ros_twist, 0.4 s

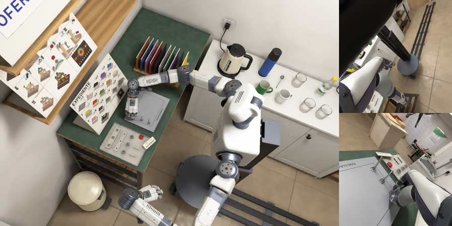R 604 -152 39, 0 14 -99, -18 97 14, 7, tips 15 31 124, 15 63 125, 7 43 74, -10 40 66, -21 39 59. L 398 379 212, 0 0 -100, 82 57 0, 96, tips 15 12 123, 21 -106 124, 4 -106 125, -13 -107 122, -28 -104 102. Camera 398 645 1703, -1 -46 -89, -98 -17 10

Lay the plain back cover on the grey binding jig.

right_twist: {linear: {x: -0.001, y: -0.002, z: 0.090}, angular: {x: 0.00, y: 0.00, z: 0.00}}
right_gripper: {position: 0.007}
right_thumb: {thumb_x: 0.000, thumb_y: 0.000, thumb_z: 0.000}
right_index: {index_x: 0.000, index_y: 0.000, index_z: 0.000}
right_middle: {middle_x: 0.000, middle_y: 0.000, middle_z: 0.000}
right_ring: {ring_x: 0.000, ring_y: 0.000, ring_z: 0.000}
right_little: {little_x: 0.000, little_y: 0.000, little_z: 0.000}
left_twist: {linear: {x: 0.000, y: 0.000, z: 0.000}, angular: {x: 0.00, y: 0.00, z: 0.00}}
left_gripper: {position: 0.096}
left_thumb: {thumb_x: 0.000, thumb_y: 0.000, thumb_z: 0.000}
left_index: {index_x: 0.000, index_y: 0.000, index_z: 0.000}
left_middle: {middle_x: 0.000, middle_y: 0.000, middle_z: 0.000}
left_ring: {ring_x: 0.000, ring_y: 0.000, ring_z: 0.000}
left_little: {little_x: 0.000, little_y: 0.000, little_z: 0.000}
